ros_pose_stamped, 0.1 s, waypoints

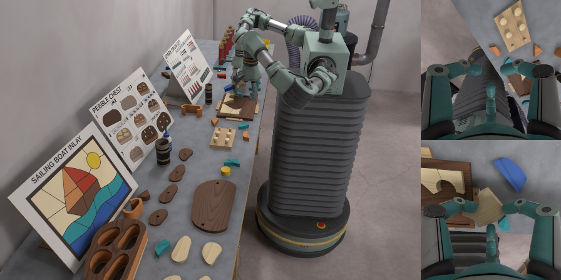R 414 -118 69, 0 -1 -100, -51 -86 0, 46, tips 0 -33 134, 26 14 133, -26 15 133. L 359 362 224, 1 0 -100, 100 -8 1, 36, tips 0 26 132, 22 -13 132, -22 -13 132. Base. Camera 347 1820 981, 10 -83 -55, -99 -11 0
right_pose: {position: {x: 0.4140, y: -0.1179, z: 0.0693}, orientation: {x: 0.965, y: -0.263, z: 0.001, w: 0.003}}
right_gripper: {position: 0.0461}
right_thumb: {thumb_x: 0.0000, thumb_y: -0.0332, thumb_z: 0.1344}
right_index: {index_x: 0.0259, index_y: 0.0145, index_z: 0.1327}
right_middle: {middle_x: -0.0262, middle_y: 0.0153, middle_z: 0.1334}
left_pose: {position: {x: 0.3590, y: 0.3619, z: 0.2239}, orientation: {x: 0.736, y: 0.677, z: 0.003, w: 0.002}}
left_gripper: {position: 0.0356}
left_thumb: {thumb_x: 0.0000, thumb_y: 0.0263, thumb_z: 0.1324}
left_index: {index_x: 0.0222, index_y: -0.0125, index_z: 0.1325}
left_middle: {middle_x: -0.0221, middle_y: -0.0130, middle_z: 0.1323}
base: {forward: 0.0000, left: 0.0000, turn_left: 0.000}

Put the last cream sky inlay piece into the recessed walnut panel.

right_pose: {position: {x: 0.3993, y: -0.0338, z: 0.0466}, orientation: {x: 0.793, y: -0.609, z: -0.001, w: -0.001}}
right_gripper: {position: 0.0314}
right_thumb: {thumb_x: 0.0000, thumb_y: -0.0308, thumb_z: 0.1337}
right_index: {index_x: 0.0233, index_y: 0.0134, index_z: 0.1319}
right_middle: {middle_x: -0.0224, middle_y: 0.0127, middle_z: 0.1319}
left_pose: {position: {x: 0.3590, y: 0.3620, z: 0.2242}, orientation: {x: 0.739, y: 0.673, z: 0.004, w: 0.000}}
left_gripper: {position: 0.0352}
left_thumb: {thumb_x: 0.0000, thumb_y: 0.0262, thumb_z: 0.1323}
left_index: {index_x: 0.0226, index_y: -0.0118, index_z: 0.1323}
left_middle: {middle_x: -0.0222, middle_y: -0.0132, middle_z: 0.1323}
base: {forward: 0.0000, left: -0.0001, turn_left: 0.001}
